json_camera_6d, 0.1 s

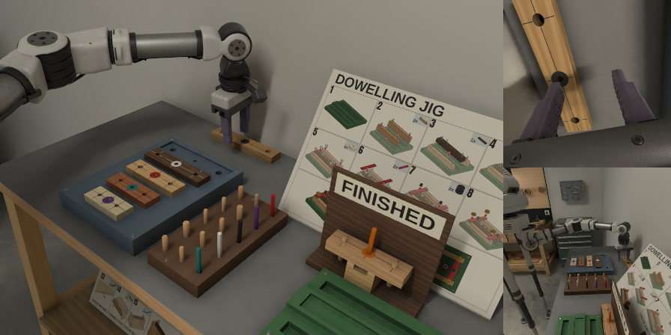R -36 -81 1127, 0 80 60, -61 47 -64, 52. Base. Camera 571, 5 -84 -54
{"arm": {"position": [-0.036, -0.081, 1.127], "rotation": [0.795, 0.362, -0.487, -0.607, 0.475, -0.638], "gripper": 0.052}, "base": [0.000, 0.000, 0.000]}

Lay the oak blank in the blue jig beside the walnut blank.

{"arm": {"position": [-0.015, -0.082, 1.156], "rotation": [0.795, 0.360, -0.488, -0.607, 0.488, -0.627], "gripper": 0.052}, "base": [0.000, 0.000, 0.000]}
